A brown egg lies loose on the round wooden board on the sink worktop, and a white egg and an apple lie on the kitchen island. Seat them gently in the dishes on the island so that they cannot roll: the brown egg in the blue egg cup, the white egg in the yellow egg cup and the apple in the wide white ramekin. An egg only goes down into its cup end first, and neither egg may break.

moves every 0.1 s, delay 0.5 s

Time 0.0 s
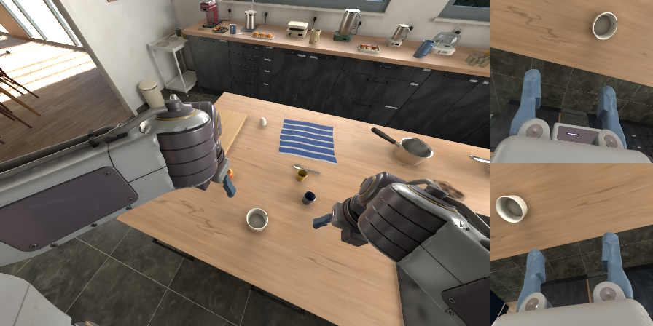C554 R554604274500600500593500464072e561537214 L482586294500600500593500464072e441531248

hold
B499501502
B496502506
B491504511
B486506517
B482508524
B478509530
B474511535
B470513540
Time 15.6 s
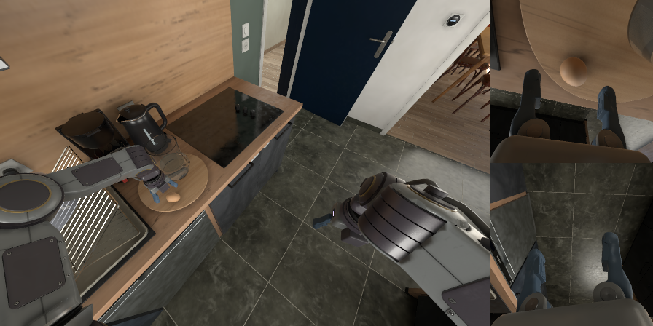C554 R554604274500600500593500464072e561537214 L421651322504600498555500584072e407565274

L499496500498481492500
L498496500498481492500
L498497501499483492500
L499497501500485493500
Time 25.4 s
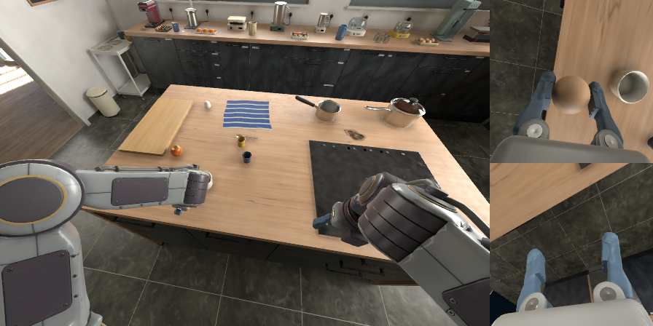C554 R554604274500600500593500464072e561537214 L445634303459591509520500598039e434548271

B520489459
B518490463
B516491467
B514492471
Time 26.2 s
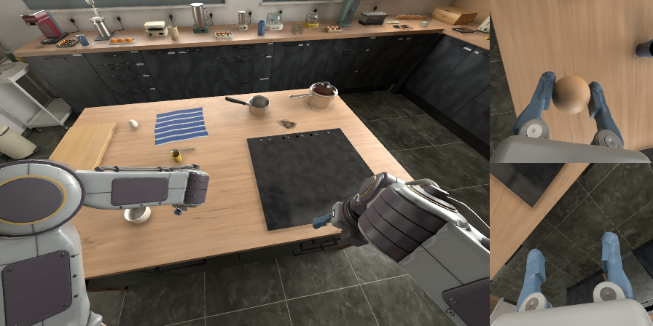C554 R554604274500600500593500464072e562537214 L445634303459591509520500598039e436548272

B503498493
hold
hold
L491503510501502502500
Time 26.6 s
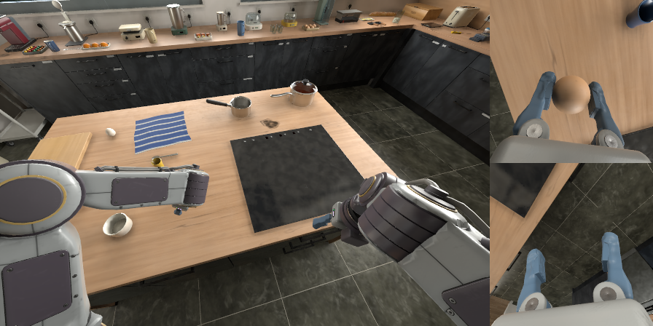C554 R554604274500600500593500464072e561537214 L445634303459591509520500598039e435548272

L481507522501503505500
L471512534502505508500
L465514541502506510500
L462515544503507510500
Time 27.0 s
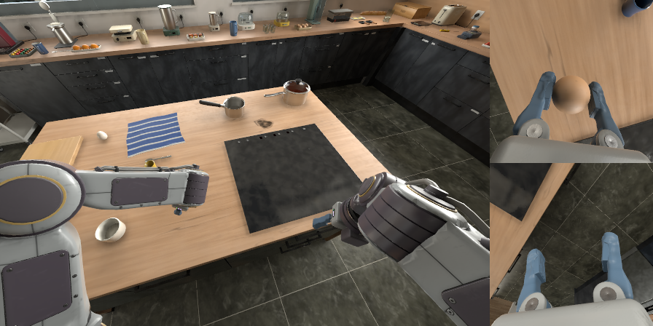C554 R554604274500600500593500464072e561537214 L445634303459591509520500598039e434548271

L461514545504507511500
L461514545504507511500
L463514543504507510500
L467512538504506509500
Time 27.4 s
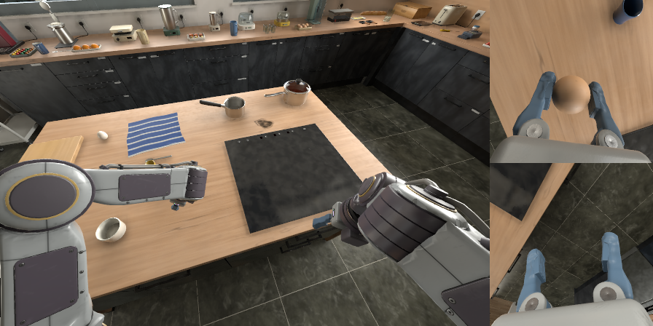C554 R554604274500600500593500464072e561537214 L438637311454588512524500597039e436552275

L473509531504505507500
L483506520
L492503510502502502500
L498500503501501501500
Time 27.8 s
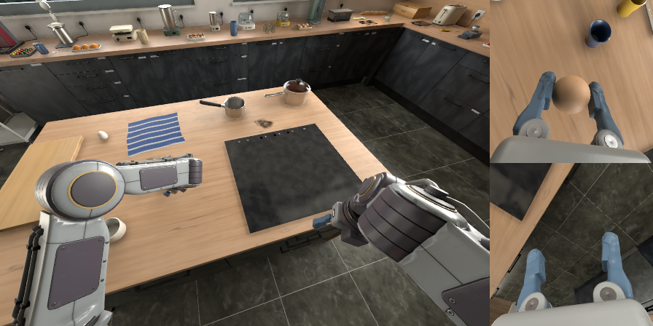C554 R554604274500600500593500464072e561537214 L425643327444581518532501595039e439560280

hold
hold
L488502506501500502500
L476505511502500504500
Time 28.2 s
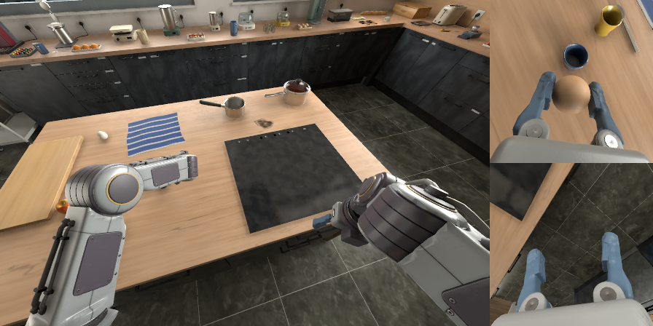C554 R554604274500600500593500464072e561537214 L416646336439576524536500593039e439566282

L465509515502500506500
L464512515503500506500
L472519511502501505500
L484524507
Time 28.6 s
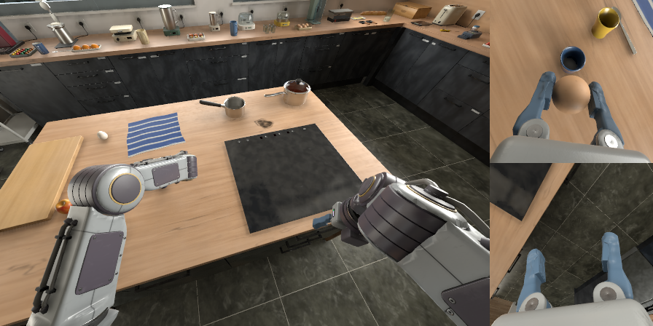C554 R554604274500600500593500464072e561537214 L416646337439575524537500593039e439566283

L494523503
L498518501
L500510500
L500505500
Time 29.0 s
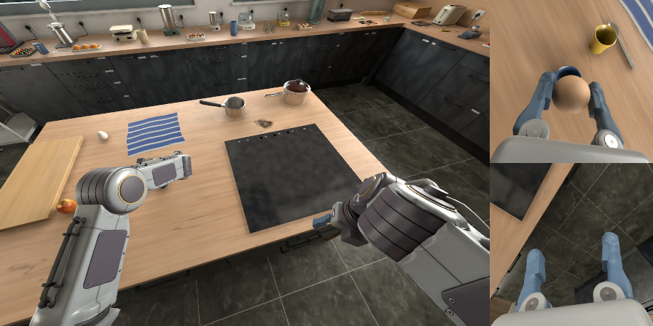C554 R554604274500600500593500464072e561537214 L404649342434570526537500593039e437573285

hold
hold
hold
L500500500500499500512
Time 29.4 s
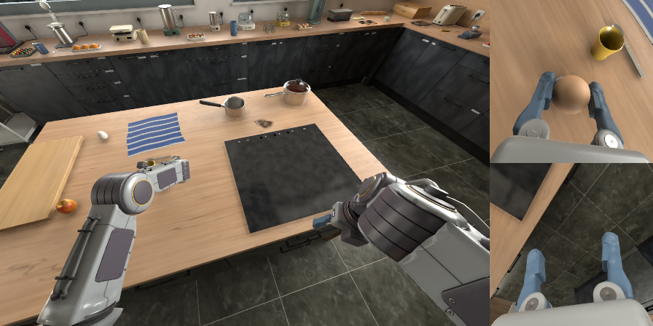C554 R554604274500600500593500464072e561537214 L401656343433569527537500593039e438578286

hold
L500500500500500500500
hold
hold
hold
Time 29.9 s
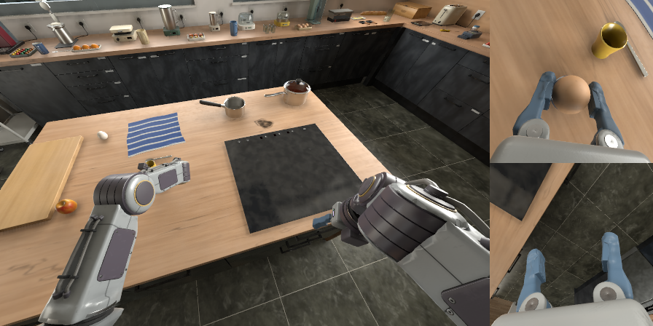C554 R554604274500600500593500464072e561537214 L401657343433569527537500593039e438579286

L502494499500500500521
L505483498
L508470497
L510460496
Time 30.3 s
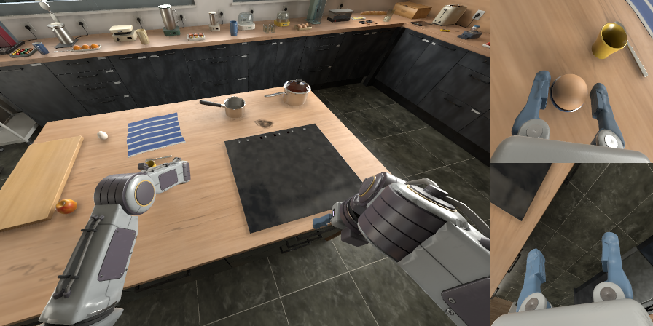C554 R554604274500600500593500464072e561537214 L401657343433569527537500593051e438579286

L511454496
L512452496
L512453496
L511456496
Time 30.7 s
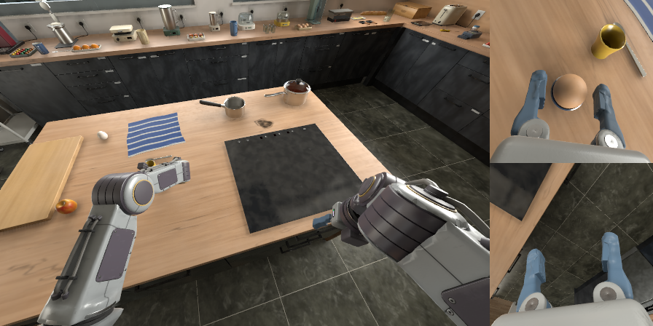C554 R554604274500600500593500464072e561537214 L402654343433569527537500593067e438575285

L508466496
L504481498
L501493499
hold
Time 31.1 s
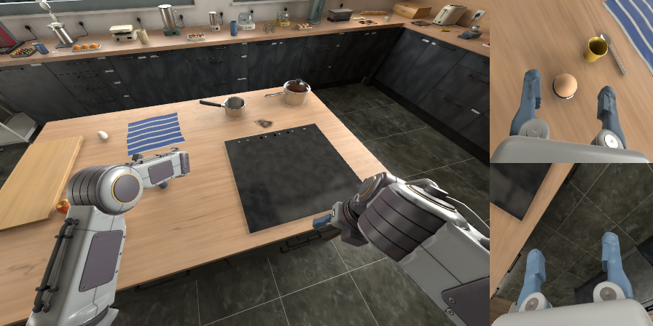C554 R554604274500600500593500464072e561537214 L406638341433569527538500593072e438563281

hold
hold
B501503500
B502510499
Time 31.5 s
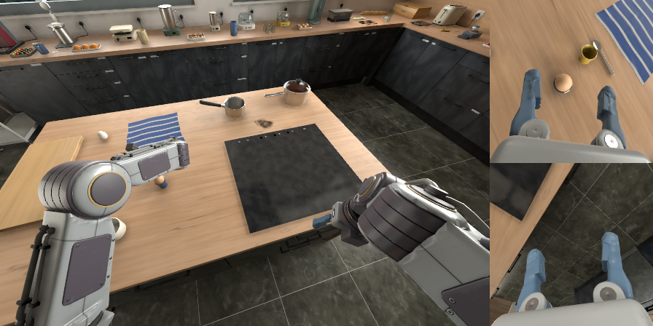C554 R554604274500600500593500464072e561537214 L409627340433569527537500593072e439557278

B503522499
B504534500
B505544500
B507552500
B508558500
